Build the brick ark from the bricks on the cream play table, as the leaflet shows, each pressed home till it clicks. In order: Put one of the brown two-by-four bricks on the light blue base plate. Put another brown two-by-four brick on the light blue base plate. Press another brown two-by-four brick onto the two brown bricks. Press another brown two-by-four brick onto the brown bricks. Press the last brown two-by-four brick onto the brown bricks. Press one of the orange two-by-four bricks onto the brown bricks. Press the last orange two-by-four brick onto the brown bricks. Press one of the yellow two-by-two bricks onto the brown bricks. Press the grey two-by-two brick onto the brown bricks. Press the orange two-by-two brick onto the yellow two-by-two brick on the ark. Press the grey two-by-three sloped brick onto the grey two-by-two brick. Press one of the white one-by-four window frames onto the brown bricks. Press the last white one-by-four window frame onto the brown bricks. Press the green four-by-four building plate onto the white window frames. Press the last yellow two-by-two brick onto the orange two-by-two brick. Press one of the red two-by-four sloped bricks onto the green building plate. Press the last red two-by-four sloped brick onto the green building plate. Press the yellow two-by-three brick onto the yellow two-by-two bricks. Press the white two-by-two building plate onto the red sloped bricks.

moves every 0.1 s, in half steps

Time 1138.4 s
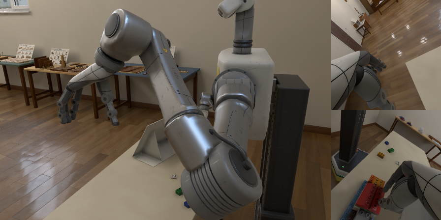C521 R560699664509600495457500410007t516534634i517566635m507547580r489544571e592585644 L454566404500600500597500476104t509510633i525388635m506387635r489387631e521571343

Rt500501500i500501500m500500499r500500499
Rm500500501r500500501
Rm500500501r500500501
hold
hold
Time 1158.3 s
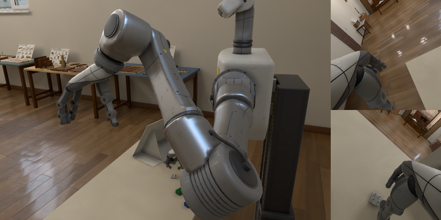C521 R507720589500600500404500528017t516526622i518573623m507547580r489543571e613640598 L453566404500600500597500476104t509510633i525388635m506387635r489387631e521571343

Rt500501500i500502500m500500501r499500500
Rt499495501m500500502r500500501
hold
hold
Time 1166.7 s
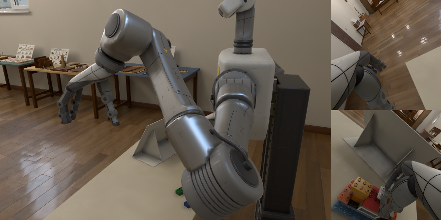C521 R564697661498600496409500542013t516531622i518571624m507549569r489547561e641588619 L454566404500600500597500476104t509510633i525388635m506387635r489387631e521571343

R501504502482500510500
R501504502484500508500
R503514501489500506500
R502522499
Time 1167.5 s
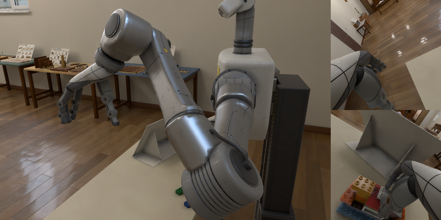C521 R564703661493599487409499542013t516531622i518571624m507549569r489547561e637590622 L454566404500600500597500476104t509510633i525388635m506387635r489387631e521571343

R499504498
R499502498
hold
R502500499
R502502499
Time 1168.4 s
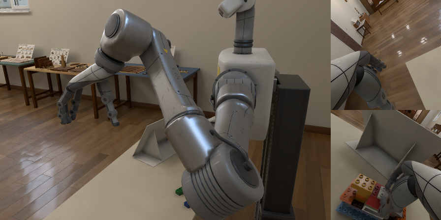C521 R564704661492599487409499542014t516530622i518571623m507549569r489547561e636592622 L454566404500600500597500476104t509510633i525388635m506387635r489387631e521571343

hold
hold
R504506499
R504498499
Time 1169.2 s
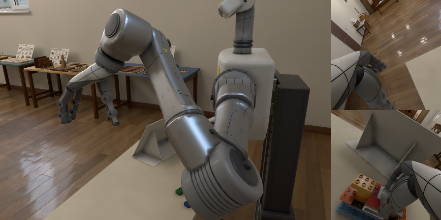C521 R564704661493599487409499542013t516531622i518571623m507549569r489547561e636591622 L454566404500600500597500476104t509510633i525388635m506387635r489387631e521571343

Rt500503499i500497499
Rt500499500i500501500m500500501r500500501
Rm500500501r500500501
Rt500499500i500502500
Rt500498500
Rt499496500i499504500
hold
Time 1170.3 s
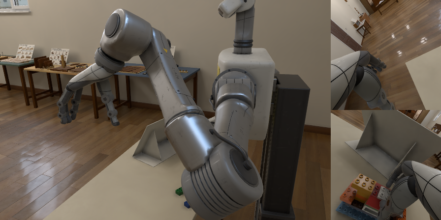C521 R564704661493599487409499542021t515525622i517576624m507548575r489545566e636591622 L454566404500600500597500476104t509510633i525388635m506387635r489387631e521571343

Rm500499505r500498504
Rr500499503
hold
R502490499m500500501
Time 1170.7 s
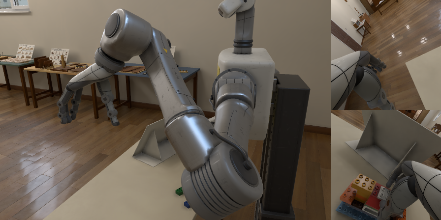C521 R564704661493599487409499542020t515525622i517576624m507547580r489544571e636591622 L454566404500600500597500476104t509510633i525388635m506387635r489387631e521571343

R502474499
R501442497
R501414497
R501414497
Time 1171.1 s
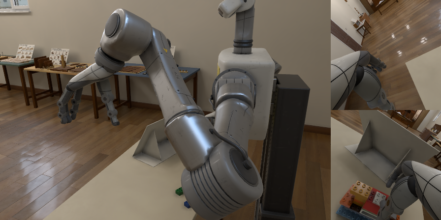C521 R564693661493599487409499542020t515525622i517576624m507547580r489544571e639581623 L454566405500600500597500476104t509510633i525388635m506387635r489387631e521571343

R501426497
R500434500
R500440500498500501500
R502464499
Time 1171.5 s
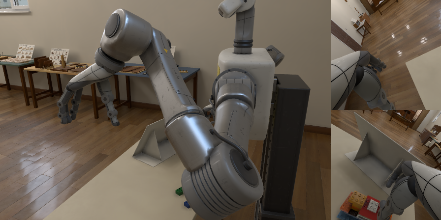C521 R564678661493599487409499542020t515525622i517576624m507547580r489544571e641568623 L454566404500600500597500476104t509510633i525388635m506387635r489387631e521571343

R502486499
hold
hold
hold
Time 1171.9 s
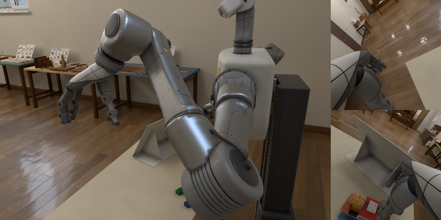C521 R564677661493599486409499542020t515525622i517576624m507547580r489544571e641566623 L454566404500600500597500476104t509510633i525388635m506387635r489387631e521571343

hold
hold
hold
hold
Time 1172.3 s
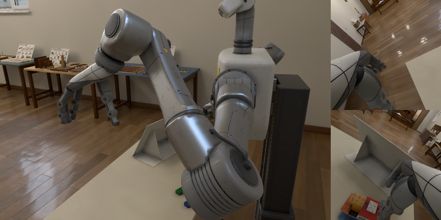C521 R564677661493599486409499542020t515525622i517576624m507547580r489544571e641566623 L454566404500600500597500476104t509510633i525388635m506387635r489387631e521571343

hold
hold
hold
hold
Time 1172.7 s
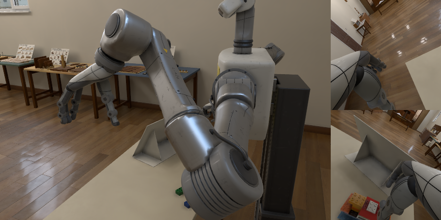C521 R564677661493599486409499542020t515525622i517576624m507547580r489544571e641566623 L454566404500600500597500476104t509510633i525388635m506387635r489387631e521571343

done
